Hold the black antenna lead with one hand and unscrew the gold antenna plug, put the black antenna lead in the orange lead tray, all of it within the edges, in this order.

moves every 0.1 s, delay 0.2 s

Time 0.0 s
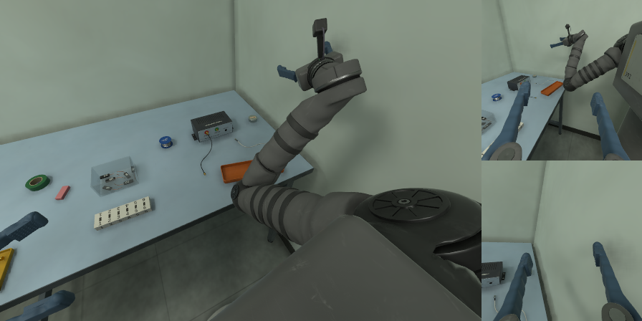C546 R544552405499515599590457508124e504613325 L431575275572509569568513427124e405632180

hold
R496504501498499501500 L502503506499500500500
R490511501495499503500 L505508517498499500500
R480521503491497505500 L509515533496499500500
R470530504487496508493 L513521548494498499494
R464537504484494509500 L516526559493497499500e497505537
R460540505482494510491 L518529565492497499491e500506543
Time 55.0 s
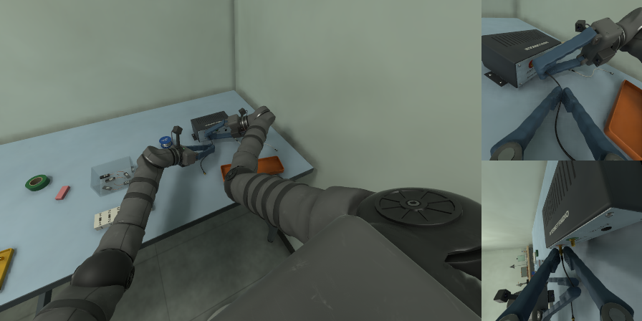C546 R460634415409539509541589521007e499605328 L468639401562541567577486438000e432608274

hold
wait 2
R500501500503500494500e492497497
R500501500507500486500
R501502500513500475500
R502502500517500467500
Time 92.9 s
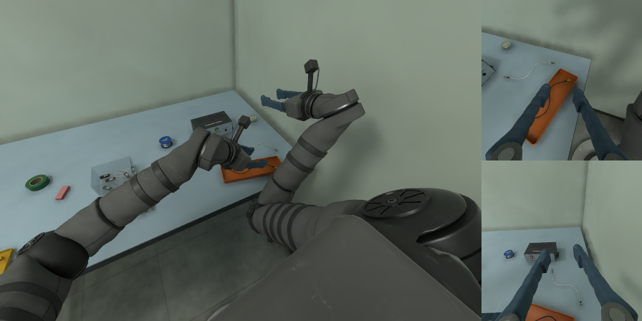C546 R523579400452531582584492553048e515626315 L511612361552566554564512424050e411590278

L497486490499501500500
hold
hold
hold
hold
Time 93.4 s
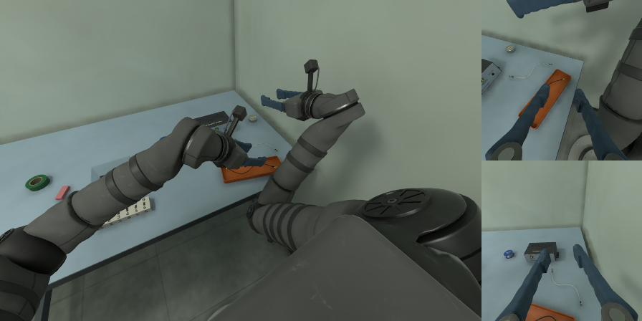C546 R523579400452531582584492553048e515626315 L509604355552566554564511424050e408587278

hold
hold
hold
hold
hold
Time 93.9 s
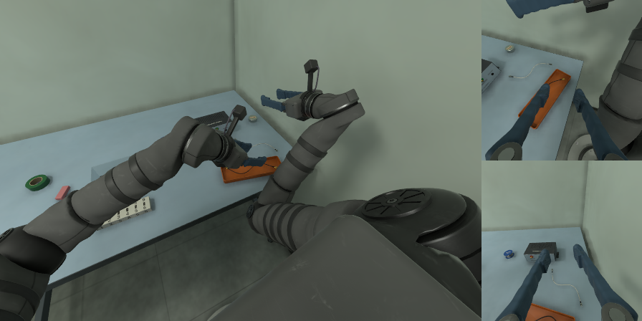C546 R523579400452531582584492553048e515626315 L509604355552566554564511424050e408587278

hold
hold
hold
hold
hold
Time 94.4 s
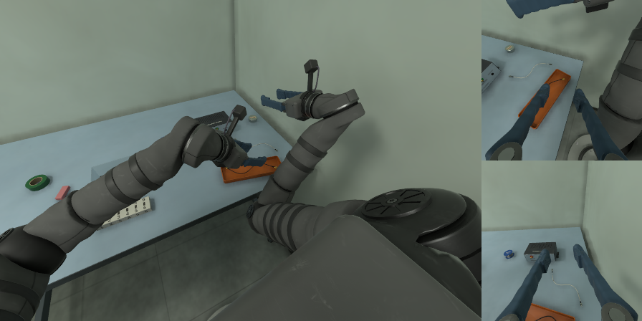C546 R523579400452531582584492553048e515626315 L509604355552566553564511424050e408587278

done
